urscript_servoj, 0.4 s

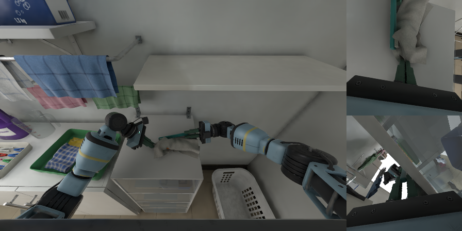R joints 77 29 -87 56 -10 67 3, 531 -71 909, -12 99 -7, -45 -11 -88, 13. L joints 47 20 -24 100 62 -97 129, 473 108 899, 1 -57 -82, -100 0 -1, 2. Torso joints 472. Base. Head 0 43. Camera 152 0 1397, 73 0 -68, 0 -100 0
servoj([1.3511, 0.5143, -1.5264, 0.9853, -0.1677, 1.1742, 0.0436]) # right
rq_move(225) # right
servoj([0.8203, 0.3459, -0.4192, 1.7539, 1.0795, -1.7011, 2.2533]) # left
rq_move(251) # left
set_torso([0.472])
set_base([0.000, 0.000, 0.0000])
set_head([0.0005, 0.7489])

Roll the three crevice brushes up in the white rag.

servoj([1.3422, 0.5257, -1.5106, 0.9955, -0.1673, 1.1488, -0.1260]) # right
rq_move(255) # right
servoj([0.8117, 0.3492, -0.4194, 1.7677, 1.0797, -1.7071, 2.2591]) # left
rq_move(255) # left
set_head([-0.0015, 0.7485])
